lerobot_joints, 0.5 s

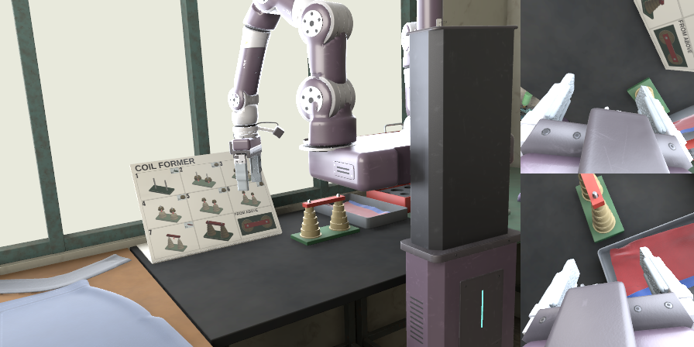R joints 26 51 6 127 -106 -42 -4, 339 -164 149, 6 68 -73, 99 -11 -2, 93. L joints 23 -3 47 114 2 21 22, 302 288 214, 1 -1 -100, 73 -68 1, 94. Torso joints 786. Base. Camera -832 747 460, 90 -39 -18, -41 -91 -7
{"right_j1.pos": 25.6, "right_j2.pos": 51.4, "right_j3.pos": 5.6, "right_j4.pos": 126.9, "right_j5.pos": -106.1, "right_j6.pos": -41.6, "right_j7.pos": -4.0, "right_grip.pos": 98, "left_j1.pos": 23.2, "left_j2.pos": -2.6, "left_j3.pos": 47.0, "left_j4.pos": 114.1, "left_j5.pos": 2.2, "left_j6.pos": 21.5, "left_j7.pos": 21.9, "left_grip.pos": 100, "t1.pos": 786.0, "forward.pos": 0.0, "left.pos": 0.0, "turn_left.pos": 0.0}

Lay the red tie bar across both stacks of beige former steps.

{"right_j1.pos": 25.6, "right_j2.pos": 51.4, "right_j3.pos": 5.6, "right_j4.pos": 127.0, "right_j5.pos": -106.0, "right_j6.pos": -41.5, "right_j7.pos": -4.0, "right_grip.pos": 98, "left_j1.pos": 25.2, "left_j2.pos": -2.3, "left_j3.pos": 46.9, "left_j4.pos": 113.6, "left_j5.pos": 0.9, "left_j6.pos": 21.5, "left_j7.pos": 19.0, "left_grip.pos": 100, "t1.pos": 786.0, "forward.pos": 0.0, "left.pos": 0.0, "turn_left.pos": 0.0}
